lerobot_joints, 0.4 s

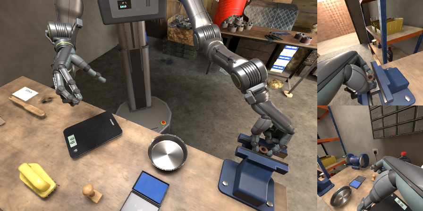R joints 14 24 136 16 -81 69, 618 -267 1137, 52 53 -67, 81 -55 20, 114, tips 18 -13 147, 25 124 148, 5 125 149, -15 125 145, -33 123 122. L joints 58 7 45 -13 -63 68, 945 217 1009, 30 -22 -93, -69 -73 -5, 10, tips 18 -35 148, 18 -75 150, 7 -52 89, -12 -48 78, -26 -46 71. Torso joints 855. Camera 1081 -176 1463, -67 21 -71, 31 95 -1
{"right_j1.pos": 14.3, "right_j2.pos": 23.8, "right_j3.pos": 135.7, "right_j4.pos": 16.4, "right_j5.pos": -80.9, "right_j6.pos": 68.5, "right_grip.pos": 100, "right_thumb_x.pos": 17.7, "right_thumb_y.pos": -12.7, "right_thumb_z.pos": 147.0, "right_index_x.pos": 25.1, "right_index_y.pos": 124.1, "right_index_z.pos": 148.4, "right_middle_x.pos": 4.7, "right_middle_y.pos": 124.6, "right_middle_z.pos": 149.1, "right_ring_x.pos": -14.9, "right_ring_y.pos": 125.1, "right_ring_z.pos": 144.7, "right_little_x.pos": -33.4, "right_little_y.pos": 122.9, "right_little_z.pos": 122.4, "left_j1.pos": 58.1, "left_j2.pos": 7.2, "left_j3.pos": 44.6, "left_j4.pos": -13.3, "left_j5.pos": -62.7, "left_j6.pos": 68.3, "left_grip.pos": 9, "left_thumb_x.pos": 18.2, "left_thumb_y.pos": -35.5, "left_thumb_z.pos": 148.4, "left_index_x.pos": 18.4, "left_index_y.pos": -74.9, "left_index_z.pos": 149.9, "left_middle_x.pos": 7.4, "left_middle_y.pos": -51.7, "left_middle_z.pos": 88.6, "left_ring_x.pos": -11.6, "left_ring_y.pos": -47.7, "left_ring_z.pos": 78.2, "left_little_x.pos": -25.5, "left_little_y.pos": -46.4, "left_little_z.pos": 70.9, "t1.pos": 854.7}

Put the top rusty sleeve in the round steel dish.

{"right_j1.pos": 14.3, "right_j2.pos": 23.8, "right_j3.pos": 135.7, "right_j4.pos": 16.4, "right_j5.pos": -80.9, "right_j6.pos": 68.5, "right_grip.pos": 100, "right_thumb_x.pos": 17.7, "right_thumb_y.pos": -12.6, "right_thumb_z.pos": 147.0, "right_index_x.pos": 25.1, "right_index_y.pos": 124.1, "right_index_z.pos": 148.4, "right_middle_x.pos": 4.7, "right_middle_y.pos": 124.6, "right_middle_z.pos": 149.1, "right_ring_x.pos": -14.9, "right_ring_y.pos": 125.1, "right_ring_z.pos": 144.7, "right_little_x.pos": -33.4, "right_little_y.pos": 122.9, "right_little_z.pos": 122.4, "left_j1.pos": 58.1, "left_j2.pos": 7.2, "left_j3.pos": 44.6, "left_j4.pos": -13.3, "left_j5.pos": -62.8, "left_j6.pos": 68.3, "left_grip.pos": 0, "left_thumb_x.pos": 19.2, "left_thumb_y.pos": -46.2, "left_thumb_z.pos": 144.8, "left_index_x.pos": 19.9, "left_index_y.pos": -65.0, "left_index_z.pos": 146.4, "left_middle_x.pos": 7.4, "left_middle_y.pos": -51.9, "left_middle_z.pos": 83.7, "left_ring_x.pos": -11.6, "left_ring_y.pos": -47.7, "left_ring_z.pos": 74.2, "left_little_x.pos": -24.5, "left_little_y.pos": -46.4, "left_little_z.pos": 67.9, "t1.pos": 854.7}
